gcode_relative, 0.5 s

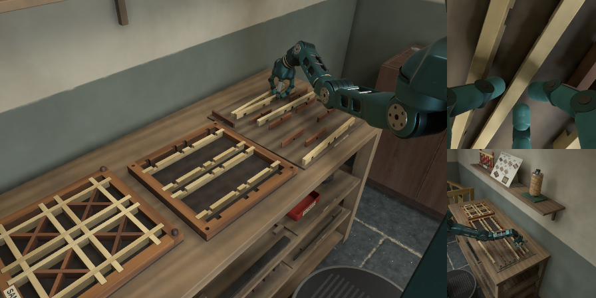R 683 -301 37, 12 -1 -99, -99 7 -12, 23, tips 0 -28 152, 14 8 152, -14 8 152. Base. Camera -98 803 745, 57 -56 -60, -70 -71 0

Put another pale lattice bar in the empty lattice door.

G91 G1 X-0.3 Y0.2 Z-5.0 A0.0 B0.0 C0.0 S22.4
M100 (thumb) 0.0 2.5 0.0
M100 (index) -1.0 -0.6 0.0
M100 (middle) 1.1 -0.7 -0.1
